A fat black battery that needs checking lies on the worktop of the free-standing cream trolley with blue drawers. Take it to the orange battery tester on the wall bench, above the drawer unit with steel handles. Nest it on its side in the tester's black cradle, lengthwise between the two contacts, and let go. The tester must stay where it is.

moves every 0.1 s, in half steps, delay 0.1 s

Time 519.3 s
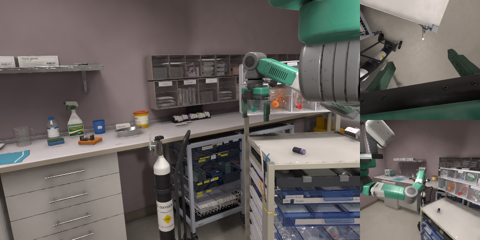C510 R575545483500600500544500410110e620520417

hold
R506502501500496500500e508490497
R514504503502488502494e519484490
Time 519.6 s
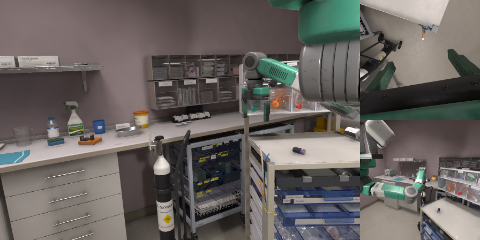C510 R575545483500600500544500410110e620520417

R524508504504478502500e531476483
R533510505504472502496e534474479
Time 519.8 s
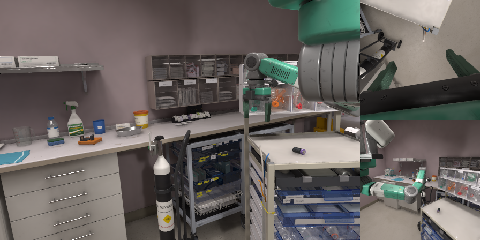C510 R578546483499600502552502414104e624517415

R539512506504468502500e536474475
R541514506506464501496e537476470
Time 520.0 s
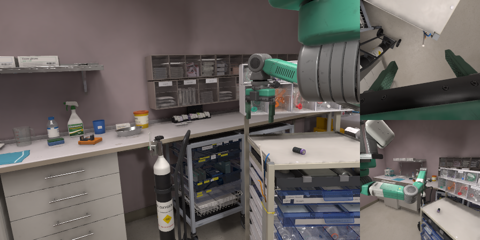C510 R582547484499600503562503421100e627514412

R543518506506464501500e532486473
R543516506506464501496e528494473
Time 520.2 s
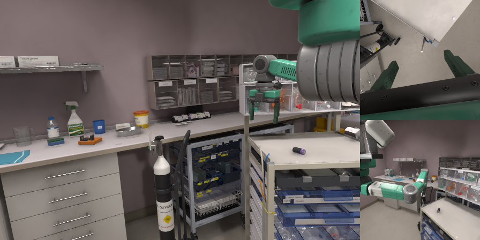C510 R587549485498600505572505430096e631512409

R543516506506464501500
R543518506508462501496
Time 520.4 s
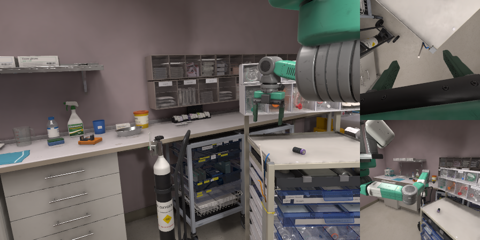C510 R591551485496600507580507441092e633512407

R541520506508464499500
R541520506508464499496
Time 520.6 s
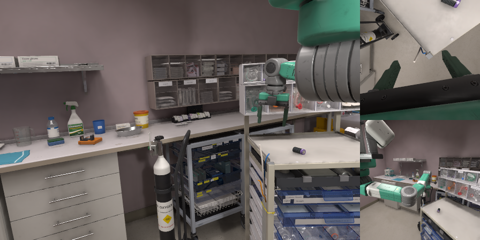C510 R596553486495599509588509453088e635514404

R541520506508464499500
R543520506508464499496
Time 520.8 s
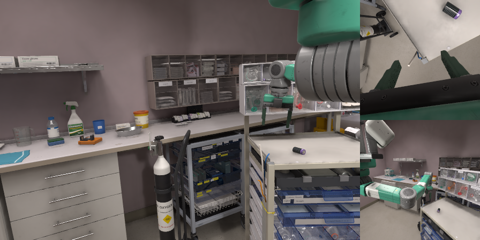C510 R600555487494599512593510466084e637515402

R543522506508464497500
R543522508508464497496e512504483
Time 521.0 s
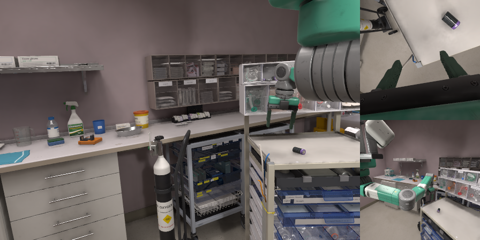C510 R605557487493599513597510479080e638516400

R541524506508464497500e512506481
R543522506510464497496e512508481
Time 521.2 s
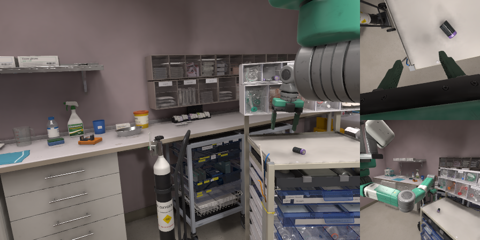C510 R609560488492598515599510493076e640517398

R541524506510464497500e510510481
R543526508510464497496e508510483
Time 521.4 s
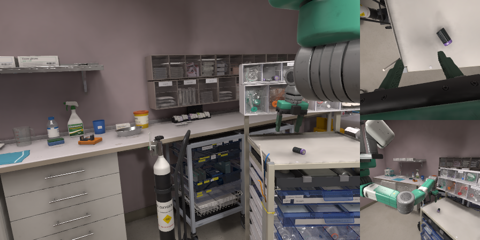C510 R614562489490598517599509507072e641518396

R541526508510466495500
R543526506510466495496
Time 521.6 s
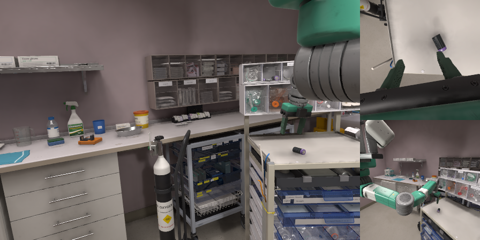C510 R618565490489598519598507520068e641519394

R541526506510466495500
R539526506510468495500
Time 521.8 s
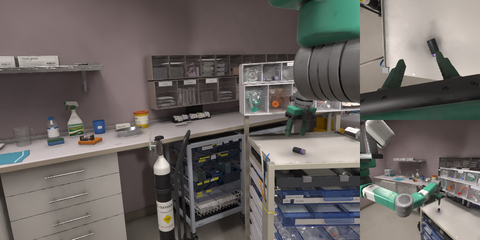C510 R623568490488597521594504532064e642521392

R531522505508472495500
R524516502506480497500
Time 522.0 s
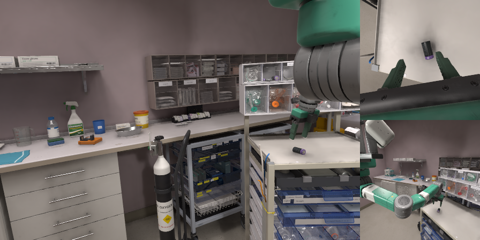C510 R627571491487597523590502543064e642522392

R514510503504488498500
hold
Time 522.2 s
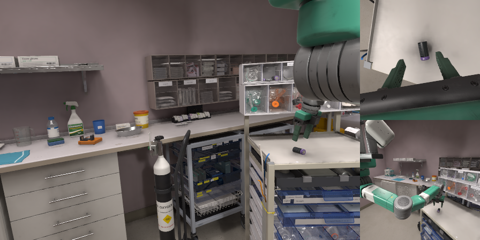C510 R628572491487596524588500547064e642522391

hold
R500500500
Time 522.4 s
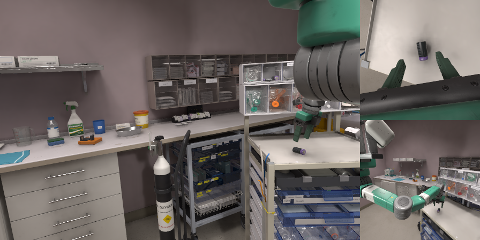C510 R628572491487596524588500547064e642522391

R502500500500500500491
R502510502502502502500
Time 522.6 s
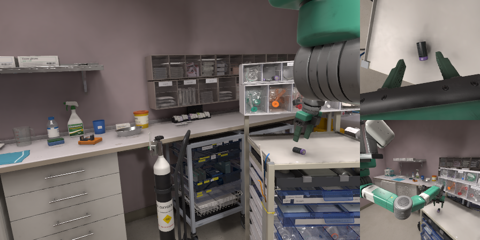C510 R629572491487596524588500548055e642522391

R502528504506504503492
R503546506508506503500e499524490
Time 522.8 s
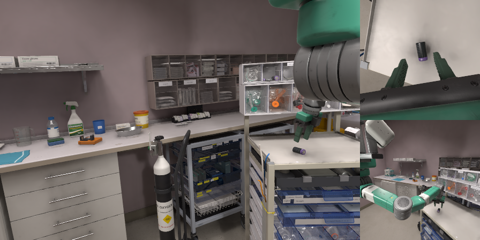C510 R629574492486596526589500546047e642524390

R501556510506506503497
R499550512504504502500
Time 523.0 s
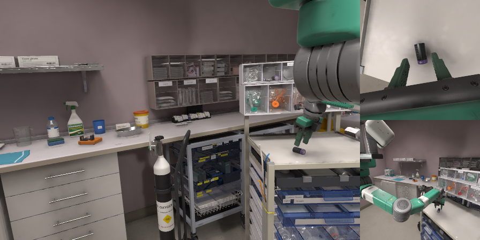C510 R629580493486595528590500544044e641527389

R495538511
R497522506
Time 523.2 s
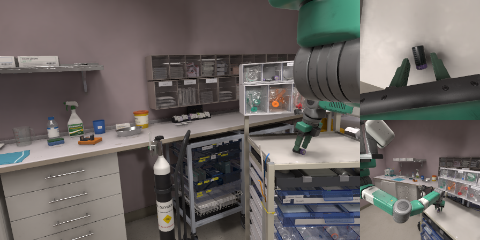C510 R629584494486595529590500544044e641529390

R498510504
hold
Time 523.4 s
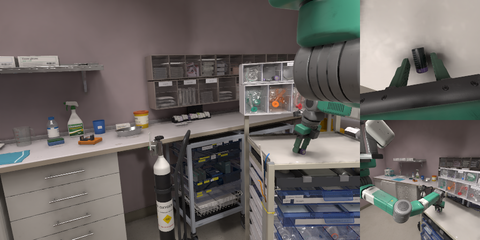C510 R628586494486595529590500544044e640530390

hold
R502498500500500500460
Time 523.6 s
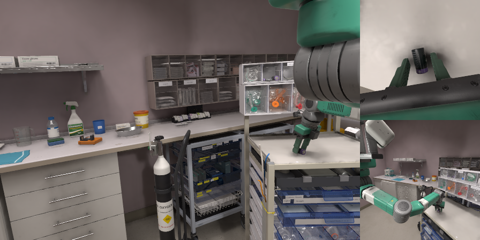C510 R628586494486595529590500544044e640530391

R502500500500500500460
R500500500500500500460
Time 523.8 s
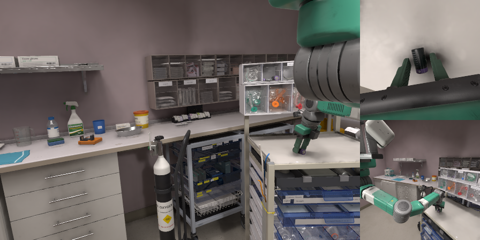C510 R629586494486595529590500544025e640530390

hold
hold
hold
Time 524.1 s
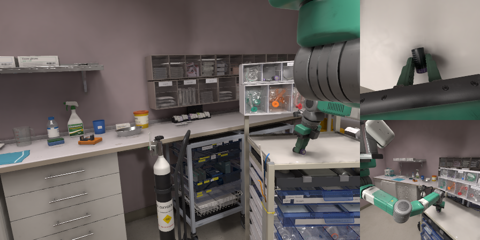C510 R628586494486595529590500544024e640530390

R502480498
R502456496
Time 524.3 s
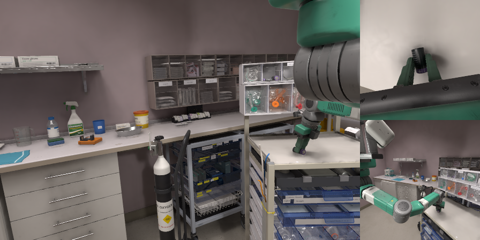C510 R628586494486595529590500544024e640530390

R503432494
R497416494e516462497
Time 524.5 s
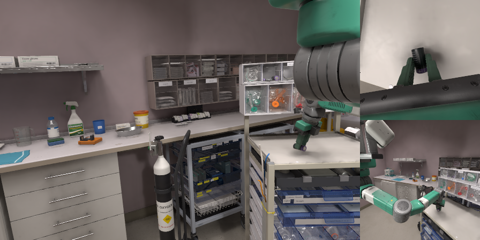C510 R629578493486595529590500544024e641527390

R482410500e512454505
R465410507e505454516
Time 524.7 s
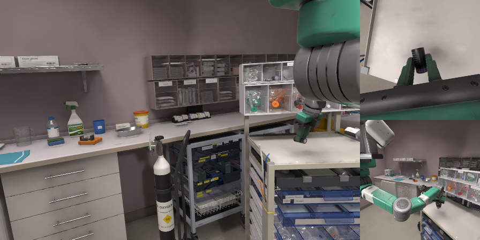C510 R627568493486595529590500544024e643522390

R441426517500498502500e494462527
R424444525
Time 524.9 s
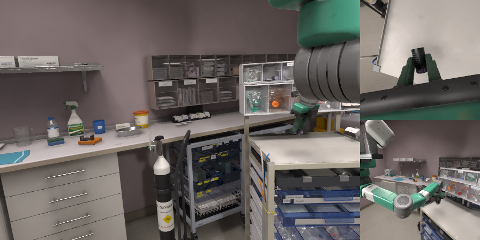C510 R622560495486594529590500544015e643518393

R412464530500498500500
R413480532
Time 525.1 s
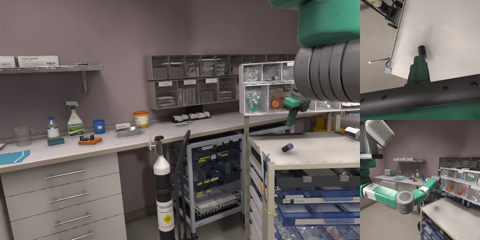C510 R615556497485594529590500544000e641516395

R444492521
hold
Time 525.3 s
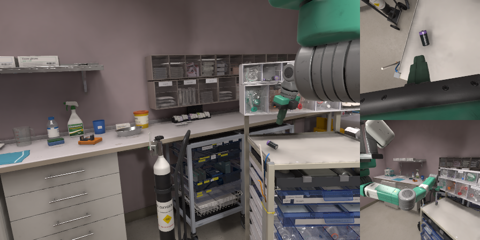C510 R606554500485595529589500545000e638515400

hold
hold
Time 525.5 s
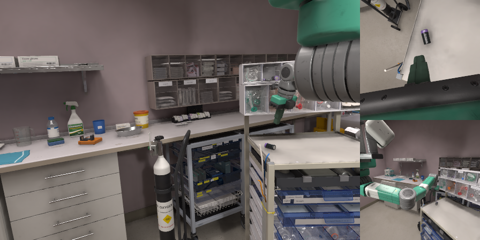C510 R605554501486595529589500545000e637515402

hold
R501514508500498500512
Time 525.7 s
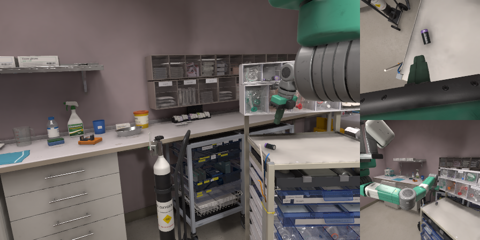C510 R605554501485594529589500545000e637515401

R502532518500498500532
R501548528500496500500
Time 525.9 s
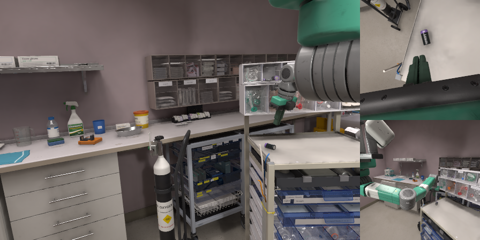C510 R606557502485594529589500546023e636516403

R501556532500494500528
R503558534
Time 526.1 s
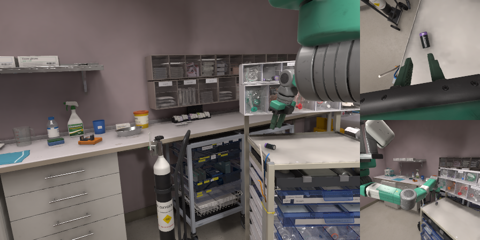C510 R606563506484595529588500548051e633518405

R503556532500496500511
R502546526500496500500
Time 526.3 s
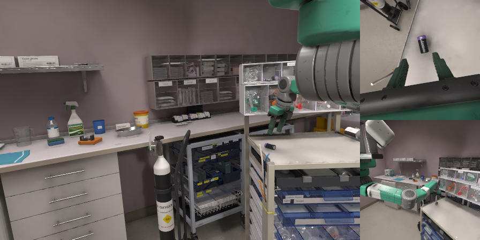C510 R606570509484595528587501549062e630521408

R502532520502496500500
R501518512
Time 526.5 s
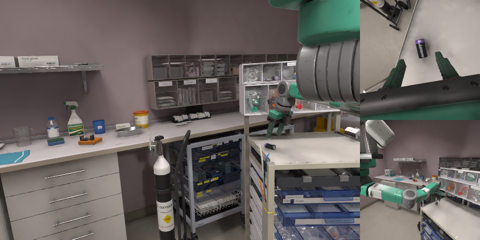C510 R606573512483594528586501550062e628522409

R500506504500500498500
hold
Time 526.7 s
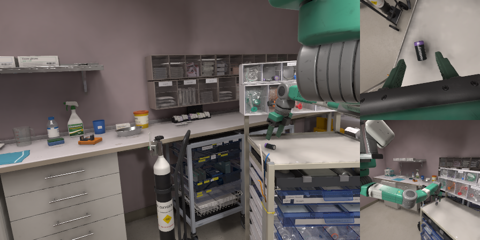C510 R606574512483595528586500550062e627522410

hold
R498516504500500500492
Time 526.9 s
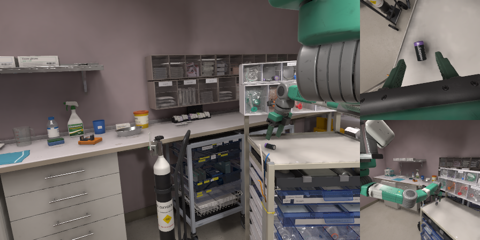C510 R606574512484595528586500550062e627522410

R497532508500500500485e491506507
R493544513e485510509
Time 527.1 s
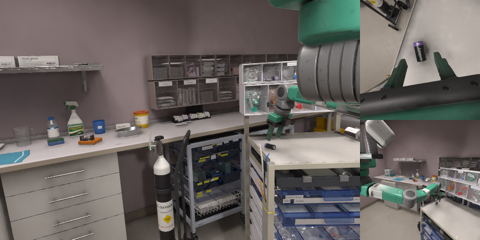C510 R606577513484595528586500550047e626523411

R495544512502500500497e485514507
R493538511
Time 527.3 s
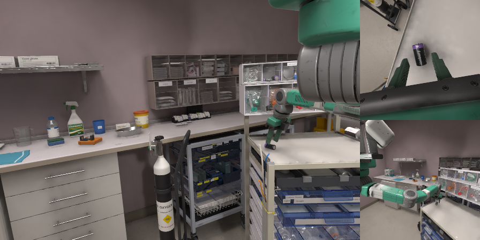C510 R605582515484595528586500550044e624524412

R495530509
hold
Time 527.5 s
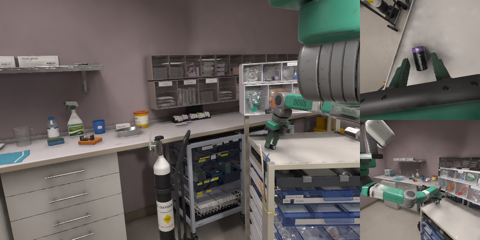C510 R605586515484594529586500550044e623526413

R498504502
hold
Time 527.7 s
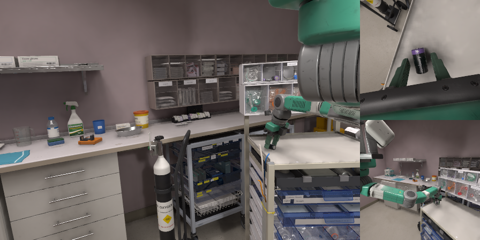C510 R604586516484594529586500550044e622526413

hold
R500500500500500500460
R500500500500500500460
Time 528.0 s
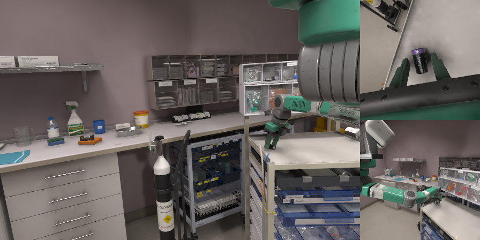C510 R604586516484594529586500550038e622526413

R500500500500500500462
hold
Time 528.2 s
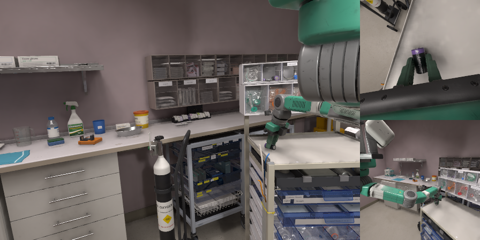C510 R604586516484594529586500550024e622526413

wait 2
R502476498
R504450496
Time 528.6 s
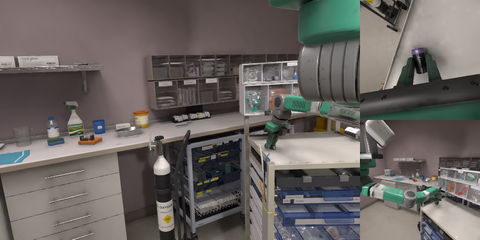C510 R604586516484594529586500550024e623525412

R503426494
R497410492
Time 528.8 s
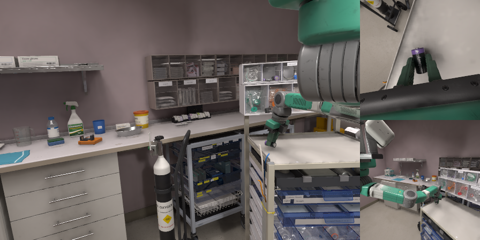C510 R605579515484594529586499550024e625522412

R482402496e512452505
R462404500e503450512
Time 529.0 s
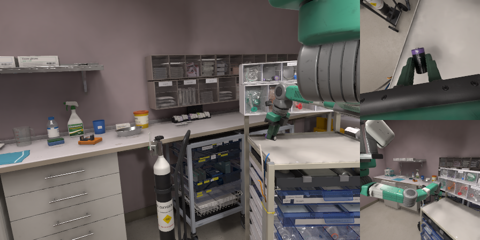C510 R604569514484594529586499550024e627518412

R432424506e488462519
R411448510498502502500e473472529
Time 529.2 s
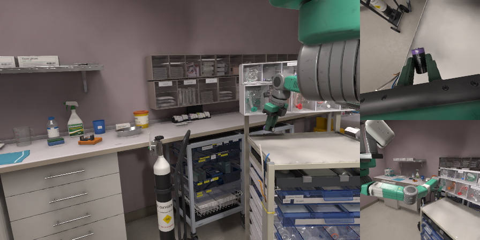C510 R599559514484594529586499550024e626513414

R397468514
R393480516
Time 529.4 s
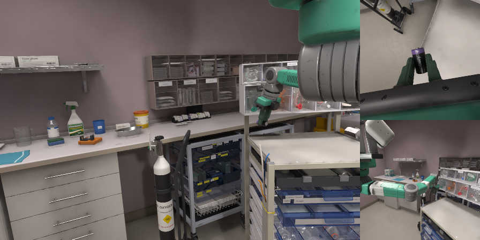C510 R592555515484594529587500550024e624512416

R393488516
R393492518
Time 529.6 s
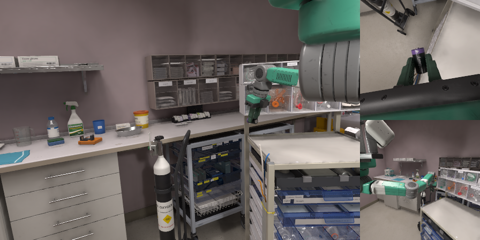C510 R577553517484595528587500549024e616510422

R397496516
R407498515502502500500e448488529
